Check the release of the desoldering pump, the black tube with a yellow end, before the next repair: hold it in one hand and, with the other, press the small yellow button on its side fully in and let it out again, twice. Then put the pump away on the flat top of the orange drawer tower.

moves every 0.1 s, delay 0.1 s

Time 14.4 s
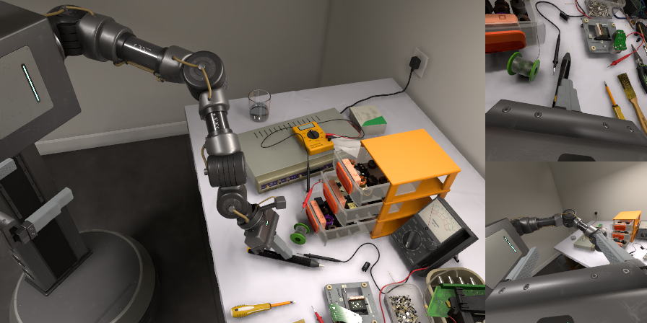C544 R425614354546507588588506453110e342649291 L532720385564573475474490404000e481633454

L500500501
L499497501499500501536
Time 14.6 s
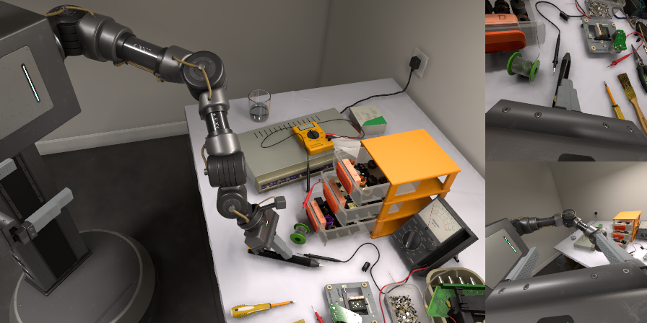C544 R425614354546507588588506453110e342649291 L532720385564573475474490404000e481633454

L498493501497500501500
L495490503494500501500
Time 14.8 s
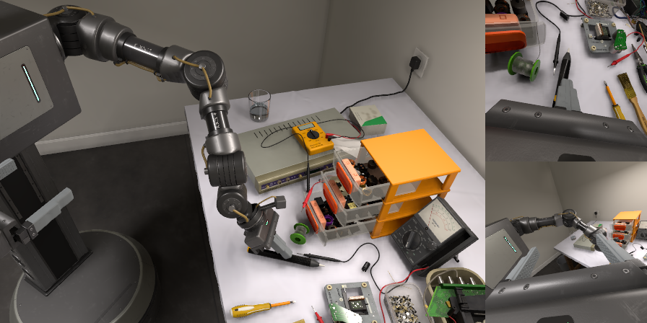C544 R425614354546507588588507453110e342649291 L532720386564573475474490404000e481632455

L490492507491500502500
L486497511490500503500
